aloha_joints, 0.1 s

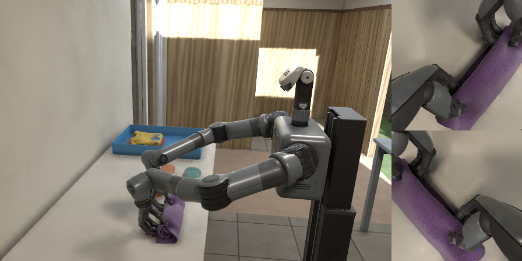R joints 68 32 -71 69 93 -83 33, 561 -56 832, -75 -2 -66, 63 30 -72, 12, tips 18 33 123, 25 63 125, 6 60 124, -14 60 121. L joints 68 43 -74 78 97 -79 36, 550 112 831, -75 -4 -65, -64 24 73, 15, tips 18 -29 124, 25 -62 125, 6 -59 124, -14 -62 121. Torso joints 630. Base. Camera 312 1264 1605, 10 -95 -30, -99 -11 3
[1.182, 0.756, -1.298, 1.360, 1.697, -1.386, 0.624, 0.16, 0.018, -0.029, 0.124, 0.025, -0.062, 0.125, 0.006, -0.059, 0.124, -0.014, -0.062, 0.121, 1.192, 0.566, -1.232, 1.211, 1.625, -1.446, 0.580, 0.12, 0.018, 0.033, 0.123, 0.025, 0.063, 0.125, 0.006, 0.060, 0.124, -0.014, 0.060, 0.121, 0.630, 0.000, 0.000, 0.000]

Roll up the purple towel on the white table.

[1.183, 0.834, -1.329, 1.507, 1.600, -1.273, 0.696, 0.25, 0.016, -0.027, 0.123, 0.025, -0.067, 0.125, 0.006, -0.068, 0.125, -0.014, -0.067, 0.121, 1.177, 0.647, -1.248, 1.371, 1.527, -1.345, 0.655, 0.25, 0.016, 0.026, 0.124, 0.025, 0.066, 0.125, 0.006, 0.067, 0.125, -0.014, 0.065, 0.121, 0.628, 0.000, 0.000, 0.000]
